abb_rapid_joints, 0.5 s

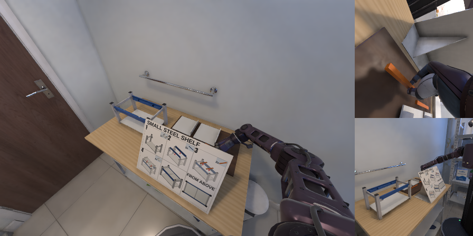R joints 50 54 -72 51 130 -75 -155, 477 -324 46, 43 26 -87, -53 85 0, 1, tips 11 30 104, 14 49 106, 6 38 53, -8 34 48, -18 34 44. Torso joints 736. Base. Camera 133 -19 663, 73 -13 -67, -18 -98 0
MoveAbsJ [50.3,54.3,-71.9,51.3,129.7,-74.5,-154.7], vmax, fine, tool0;
g_MoveTo 1.0;
Set_thumb [10.6,29.8,104.4];
Set_index [14.0,49.2,106.4];
Set_middle [5.7,37.6,53.1];
Set_ring [-8.3,33.9,48.4];
Set_little [-17.7,33.6,43.6];
Set_torso [735.6];
Set_base [0.0,0.0,0.0];

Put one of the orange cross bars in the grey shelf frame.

MoveAbsJ [50.5,55.1,-71.7,52.8,129.6,-74.5,-153.8], vmax, fine, tool0;
g_MoveTo 0.0;
Set_thumb [14.2,39.9,101.8];
Set_index [14.4,38.1,102.5];
Set_middle [5.7,37.9,53.7];
Set_ring [-8.5,35.0,47.3];
Set_little [-17.4,33.7,43.3];
